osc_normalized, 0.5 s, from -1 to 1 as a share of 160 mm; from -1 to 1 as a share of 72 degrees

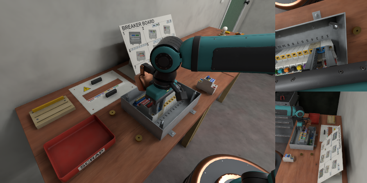R 561 11 64, 0 0 -100, 35 94 0, 21. Base. Camera 488 373 460, 31 -69 -66, -90 -43 3

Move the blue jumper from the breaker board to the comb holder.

[0.000, 0.000, 0.175, 0.000, 0.000, 0.000, 0.72, 0.000, 0.000, 0.000]
